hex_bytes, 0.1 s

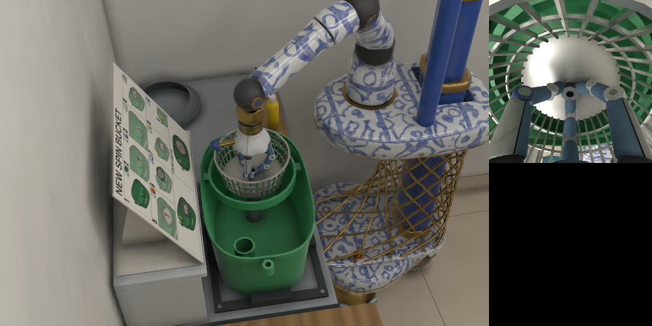R -29 1197 1122, 0 100 0, 26 0 97, 18, tips 0 -18 145, 15 8 144, -15 9 144. Base. Camera 1386, -3 72 69, 100 4 0

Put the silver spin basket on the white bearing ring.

7FE7FF840800800800F94800800800800800800800800800800800800
